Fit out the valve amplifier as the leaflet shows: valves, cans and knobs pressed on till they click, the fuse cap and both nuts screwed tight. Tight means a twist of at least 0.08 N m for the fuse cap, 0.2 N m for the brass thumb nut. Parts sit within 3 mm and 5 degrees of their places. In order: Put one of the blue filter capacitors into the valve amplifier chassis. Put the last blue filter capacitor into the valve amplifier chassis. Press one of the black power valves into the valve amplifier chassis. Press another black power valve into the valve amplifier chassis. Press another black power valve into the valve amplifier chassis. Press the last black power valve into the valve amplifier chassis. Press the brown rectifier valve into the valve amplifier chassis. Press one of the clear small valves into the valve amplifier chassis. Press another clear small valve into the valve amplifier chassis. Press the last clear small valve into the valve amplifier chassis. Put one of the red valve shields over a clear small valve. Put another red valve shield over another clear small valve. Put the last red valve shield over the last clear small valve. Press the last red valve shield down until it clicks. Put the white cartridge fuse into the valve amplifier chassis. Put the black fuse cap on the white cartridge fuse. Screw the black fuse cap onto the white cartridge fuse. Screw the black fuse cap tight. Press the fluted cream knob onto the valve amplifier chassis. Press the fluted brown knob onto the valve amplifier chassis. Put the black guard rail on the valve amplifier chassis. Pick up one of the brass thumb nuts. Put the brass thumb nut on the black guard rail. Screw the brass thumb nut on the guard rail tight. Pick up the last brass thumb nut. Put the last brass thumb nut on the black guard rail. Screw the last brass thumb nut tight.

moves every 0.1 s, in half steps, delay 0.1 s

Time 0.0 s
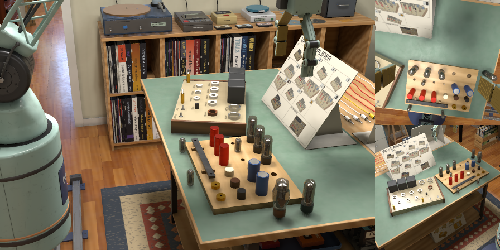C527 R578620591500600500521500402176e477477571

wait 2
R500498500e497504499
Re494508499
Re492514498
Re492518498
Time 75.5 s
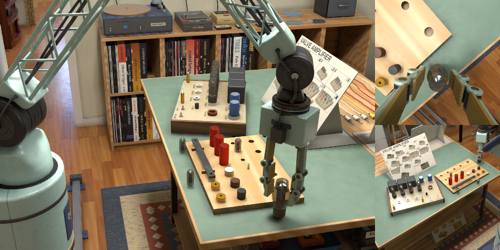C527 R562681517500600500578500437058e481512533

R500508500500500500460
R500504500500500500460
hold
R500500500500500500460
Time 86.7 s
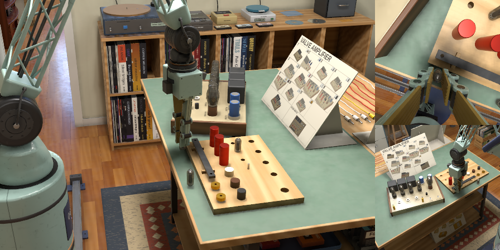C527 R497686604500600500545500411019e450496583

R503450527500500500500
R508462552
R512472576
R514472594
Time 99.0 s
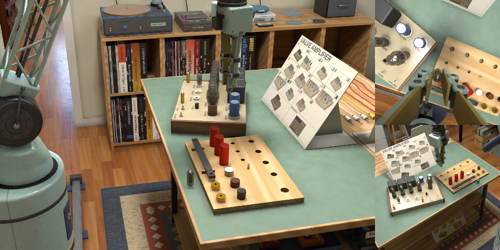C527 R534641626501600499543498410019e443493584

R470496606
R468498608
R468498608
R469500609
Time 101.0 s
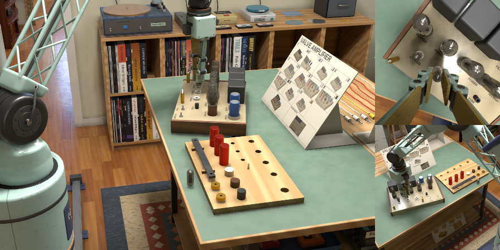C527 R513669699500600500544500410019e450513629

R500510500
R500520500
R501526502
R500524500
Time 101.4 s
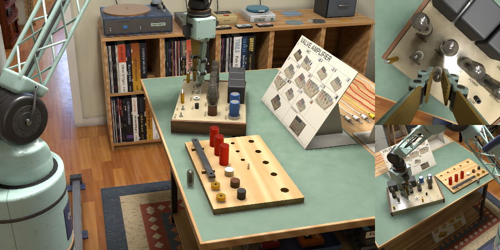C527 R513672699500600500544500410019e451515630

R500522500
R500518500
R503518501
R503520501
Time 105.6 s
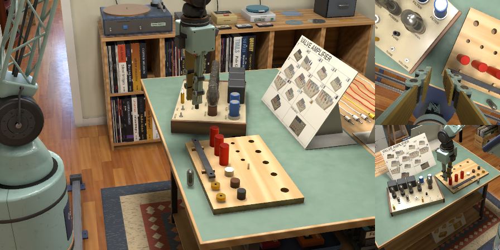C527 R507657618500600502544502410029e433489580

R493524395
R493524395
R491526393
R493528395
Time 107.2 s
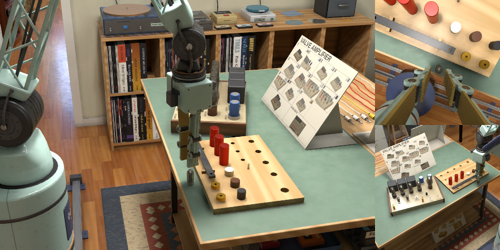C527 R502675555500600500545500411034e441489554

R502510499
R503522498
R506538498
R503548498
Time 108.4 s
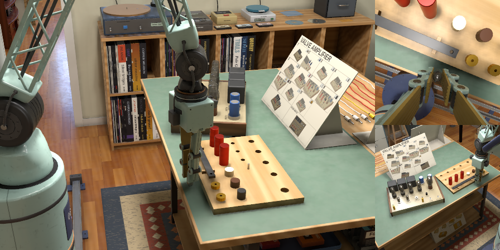C527 R503689555500600500545500411019e457496554

hold
hold
R500490500
R499476503
R500458514
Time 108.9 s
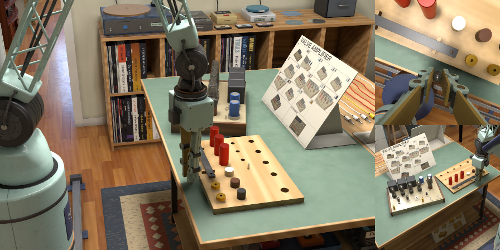C527 R503687555500600500545500411019e454495554

R501444531
R503438555
R505442576
R506452592
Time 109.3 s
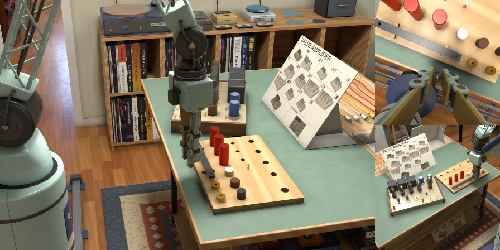C527 R503676564501600499545499411019e444490558

R506460599
R508470603
R509474604506500501500
R506478607
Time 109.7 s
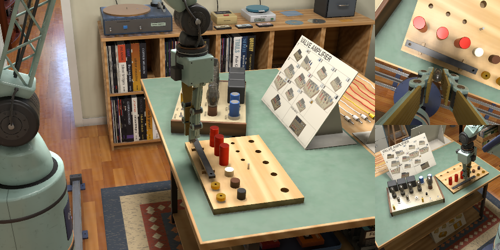C527 R505667585500600497545497411019e437488567

R506482607
R507484605
R507484605
R507484608506502501500
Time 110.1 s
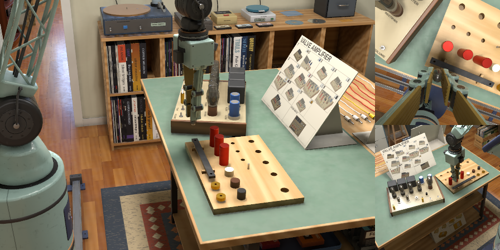C527 R506662610500600497545498410019e436489578

R507486608
R506484607
R507484605
R506484607
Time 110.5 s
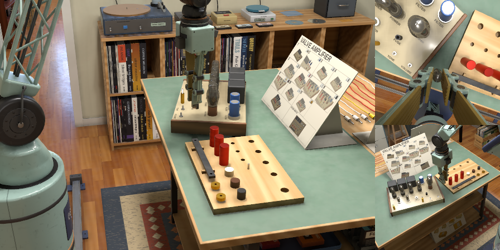C527 R507659630500600497544498410019e436491586

R507486608
R507488608
R509492607
R509496607
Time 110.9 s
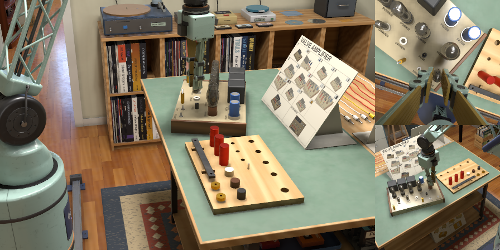C527 R509655655500600498544498410019e439495600

R507504608
R506522604
R507538594
R506552570
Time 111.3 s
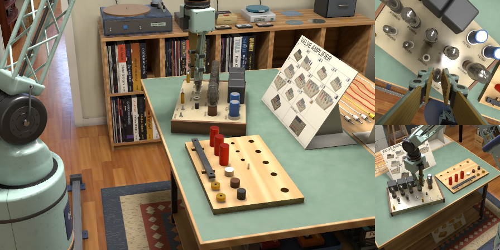C527 R510659677500600497544498410019e444503613

R504558545
R502550521
R502532506
R502514499
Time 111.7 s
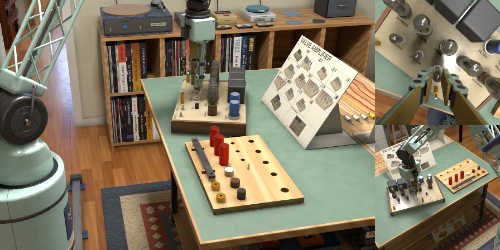C527 R511669683500600499544499410019e448508620

hold
hold
hold
R500510500
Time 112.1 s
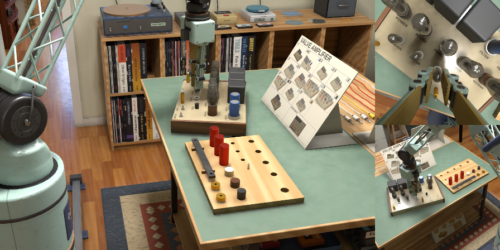C527 R511669683500600500544500410019e448508620

R498518501
R500522500
R499520498
R500518500
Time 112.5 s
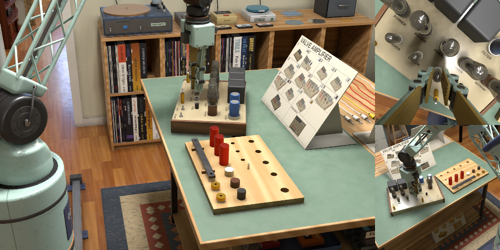C527 R511673683500600500544500410019e450509621

R500516500
R500514500
R500514500
R500520500
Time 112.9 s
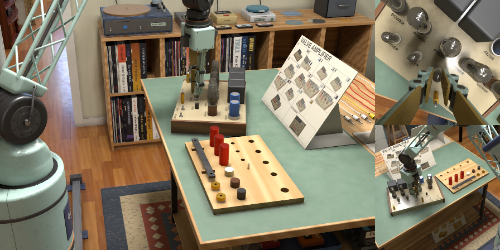C527 R511675683500600500544500410019e450510622

R500526500
R500526500
hold
hold
R500512500
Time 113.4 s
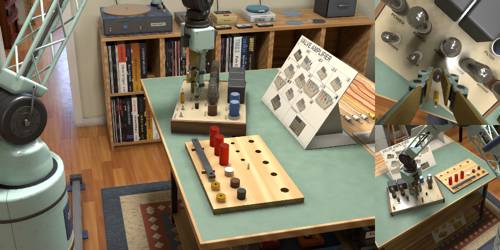C527 R511676683500600500544500410019e451510622

R500498500
R500496500
hold
hold
R500496500500502500510
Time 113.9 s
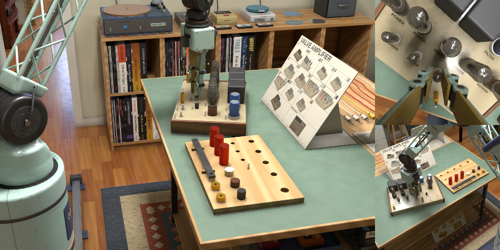C527 R511676683500600500544500410019e450510622

hold
hold
R500496500500500500500
hold
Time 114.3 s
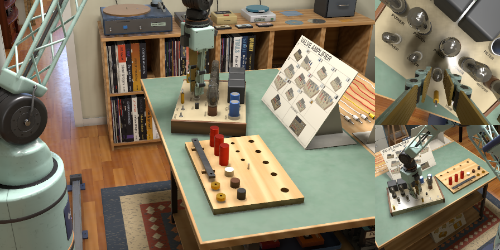C527 R511675683500600500543500410029e450510622

hold
R500496500
R500486500
R500464500
R500442500
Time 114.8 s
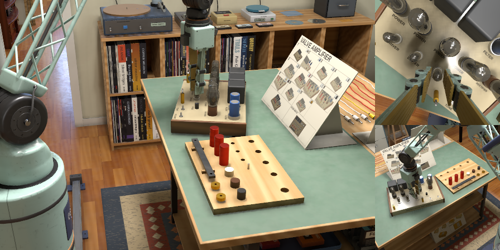C527 R511673683500600500543500410029e449508620

R500424500
R502416499
R502422482
R507438457498496501500
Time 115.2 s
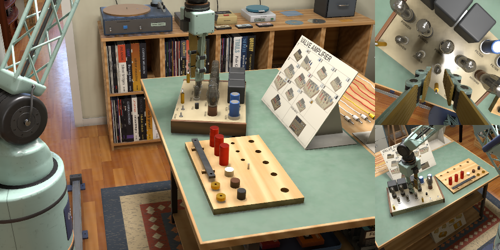C527 R511656683501600500543500410030e442502613

R513456429498490501500
R516470408498482501500
R517478395498478501500
R517486392498476501500
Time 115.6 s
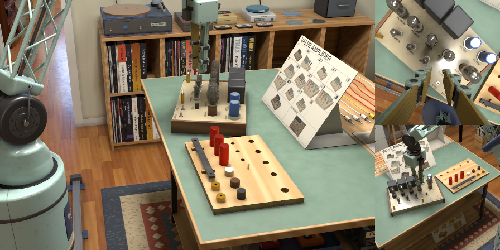C527 R513647666501600501552500415030e439495600

R517492392498476501513
R518498390496476501500
R519502391496478501500
R517506392496478501500
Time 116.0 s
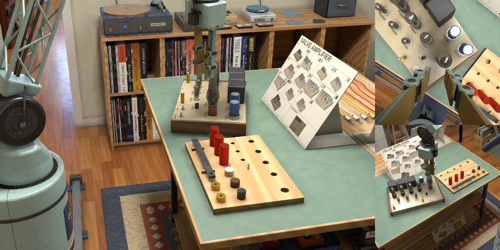C527 R517645643500600502566501425043e437491588

R517514392496476501500
R517524395494476499500
R517540400494476499500
R514556409496478498500
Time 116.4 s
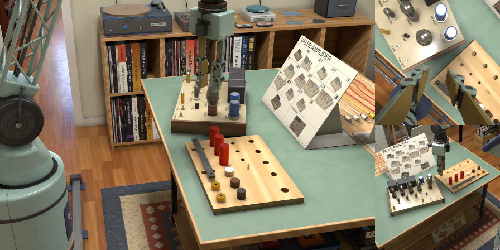C527 R521649621499600502579502438043e439490579

R512568432496482498500
R507574457494488499500
R503564479494494499500
R502546492
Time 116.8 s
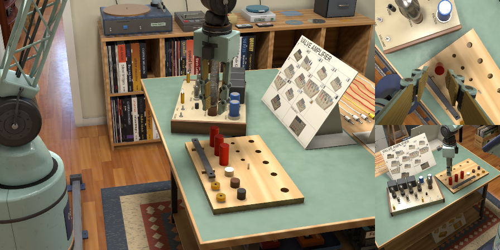C527 R523663608499600501585501448043e448494578

R499524498
hold
R500502500
hold
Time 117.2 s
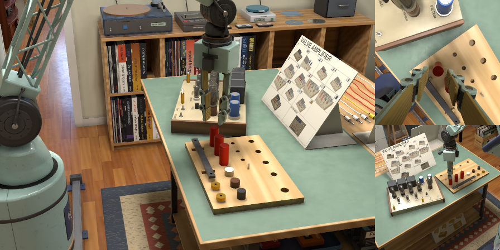C527 R523668607500600500585500448043e450495579

hold
R500510500
R503520501
R503536501
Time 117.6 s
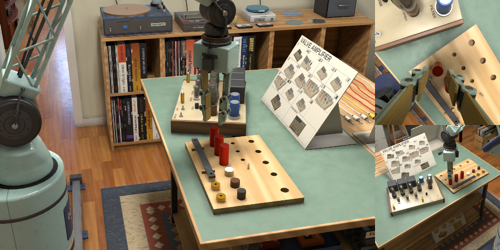C527 R523668607500600500585500448043e450495579

R501544502
R501544502
R500534500
R499522498
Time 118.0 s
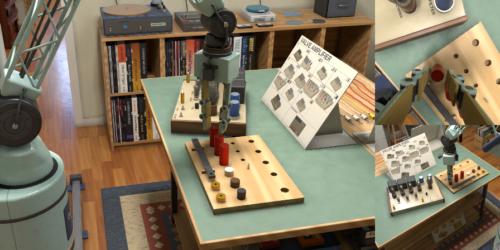C527 R523677607499600500585500448043e457499582

R499514498
R500508500
hold
hold
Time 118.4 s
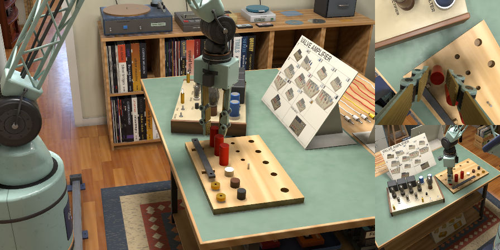C527 R523681607500600500585500448043e459500583

R500498500500500500460
R500500500500500500460
R500502500500500500460
R500502500500500500465
hold
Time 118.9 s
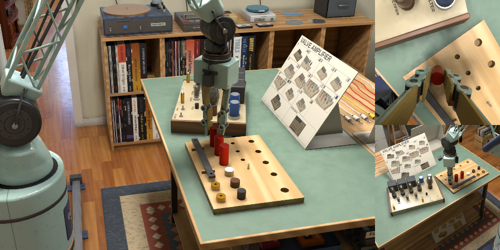C527 R523681607500600500585500448029e459500583

hold
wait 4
R500490500
R500474500
R499448503
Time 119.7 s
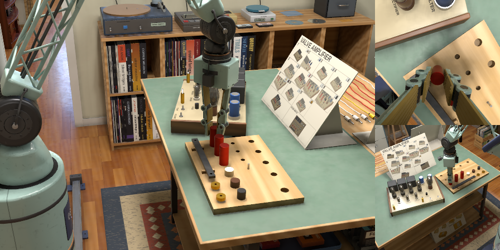C527 R523679607500600500585500448028e457499582

R500428507
R497408514
R498398523
R497398538
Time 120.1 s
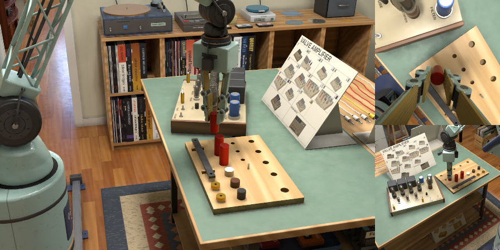C527 R523663609501600500585499448028e444492578

R496406555
R494420574
R493434587
R493452598
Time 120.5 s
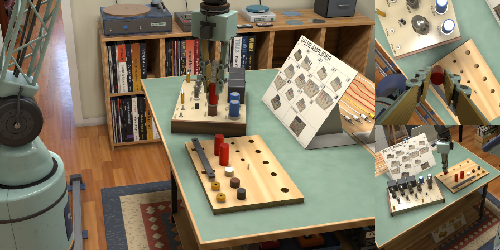C527 R522643622501600499585499448028e435489581

R494470607
R492484611
R491496614
R490502615
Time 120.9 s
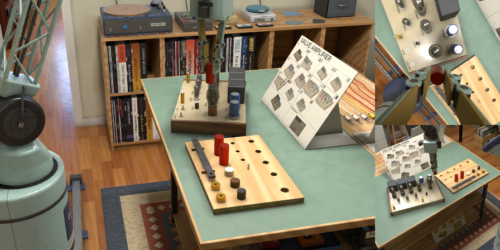C527 R520637645500600498585499448028e437492591

R490504615
R490504612
R491506614
R491508614
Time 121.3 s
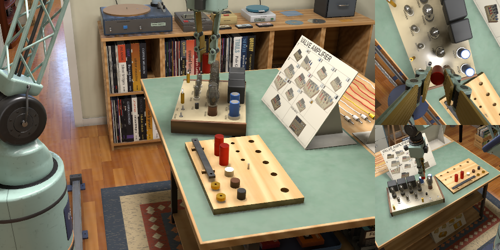C527 R518637669500600498585499448028e440497604

R490510615
R491512614
R490518612
R491528609
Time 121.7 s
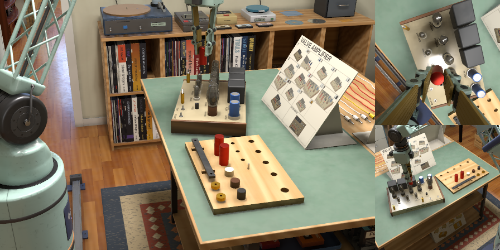C527 R516639693500600498585499448028e443505619

R490540605
R494552585
R497558560
R499550532
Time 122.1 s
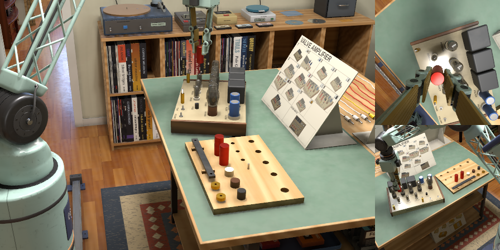C527 R514646711499600497585499448028e446513630

R499534513
R499516503
R500506500
hold
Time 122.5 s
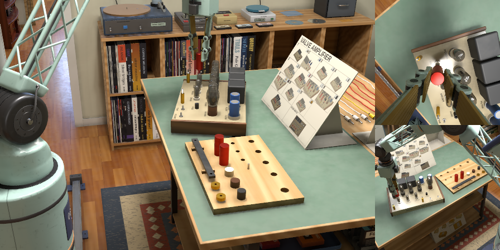C527 R514654716500600500585500448028e448516634

hold
R500510500
R502518499
R502522499
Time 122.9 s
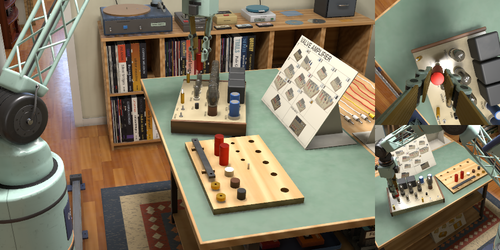C527 R514654715500600500585500448028e448516634

R500520500
R500520500
R501520502
R500524500
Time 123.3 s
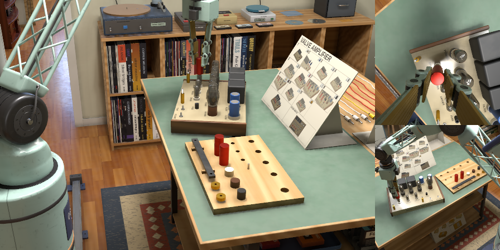C527 R514659715500600500585500448028e450518636

R500532500
R500538500
R500540500
R500534500
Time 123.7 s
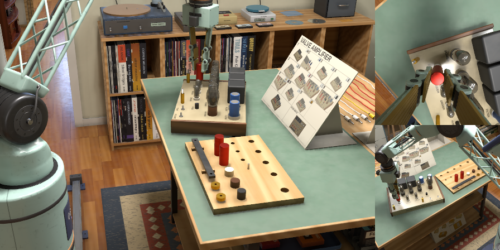C527 R514666716500600500585500448028e452520638

R500526500
R500518500
R500516500
R500518500
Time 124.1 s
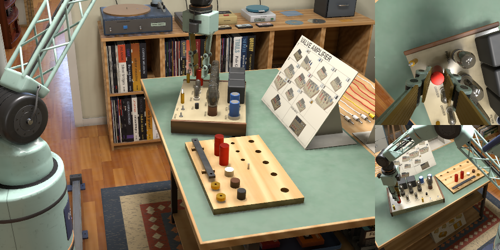C527 R514671715500600500585500448028e452522639

R500514500
R500518500
R501524502
hold
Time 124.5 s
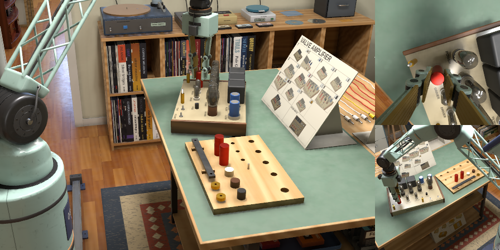C527 R514673715500600500585500448028e453522640

R500524500
hold
hold
R500506500
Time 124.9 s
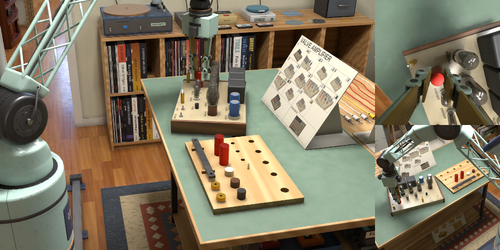C527 R514674715500600500586500448028e453523640

R500496500
R500494500
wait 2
R500494500500500500511
hold
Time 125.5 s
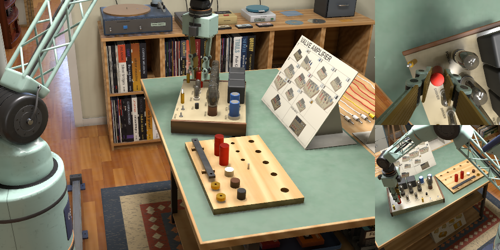C527 R514674716500600500586500448028e453522640

hold
hold
R500496500
R500484500
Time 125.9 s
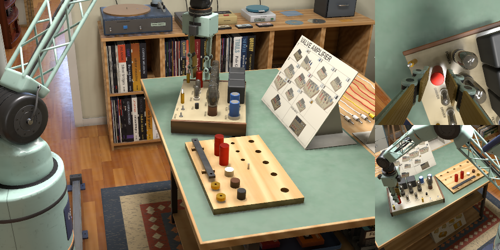C527 R514673716500600500586500448039e453522639

R500462500
R500440500
R501422490
R504412473
